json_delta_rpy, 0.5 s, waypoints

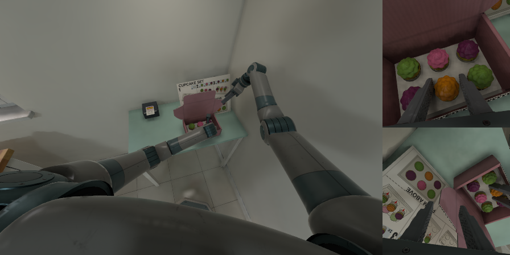R 821 -80 230, 13 42 -90, -95 30 0, 53. L 662 36 44, 54 16 -83, 28 -96 0, 53. Base. Head 11 54. Camera 129 14 824, 57 12 -82, 20 -98 0

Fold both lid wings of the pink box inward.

{"right": {"position": {"x": 0.3, "y": -0.3, "z": 0.3}}, "left": {"position": {"x": -27.4, "y": 5.5, "z": 100.0}, "rotation": {"roll": -0.1, "pitch": 0.1, "yaw": 0.1}}, "base": {"forward": 0.1, "left": -0.1, "turn_left": 0.0}, "head": {"pan": -0.1, "tilt": 0.0}}
